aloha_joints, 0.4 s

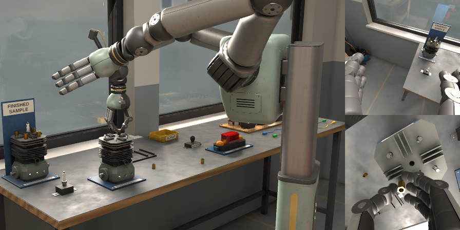R joints 108 9 -118 78 -69 21 115, 602 -61 202, 1 0 -100, 73 69 1, 13, tips 0 -17 145, 23 8 145, 0 14 147, -23 9 145. L joints 42 139 -42 141 -12 0 -146, 471 421 469, 86 -7 -50, -8 -100 0, 126, tips 0 76 145, 23 -74 147, 0 -74 147, -23 -74 147. Torso joints 766. Base. Camera -253 1536 661, 36 -91 -22, -93 -37 1
[0.728, 2.428, -0.729, 2.468, -0.207, -0.005, -2.541, 1.00, 0.000, 0.076, 0.145, 0.023, -0.074, 0.147, 0.000, -0.074, 0.147, -0.023, -0.074, 0.147, 1.880, 0.165, -2.058, 1.365, -1.201, 0.369, 2.012, 0.11, 0.000, -0.017, 0.145, 0.023, 0.008, 0.145, 0.000, 0.014, 0.147, -0.023, 0.009, 0.145, 0.766, 0.000, 0.000, 0.000]

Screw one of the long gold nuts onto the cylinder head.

[0.729, 2.429, -0.729, 2.470, -0.207, -0.005, -2.541, 1.00, 0.000, 0.076, 0.145, 0.023, -0.074, 0.147, 0.000, -0.074, 0.147, -0.023, -0.074, 0.147, 1.955, 0.132, -2.188, 1.400, -1.072, 0.454, 1.182, 0.16, 0.000, -0.020, 0.144, 0.023, 0.012, 0.145, 0.000, 0.018, 0.147, -0.023, 0.014, 0.145, 0.766, 0.000, 0.000, 0.000]
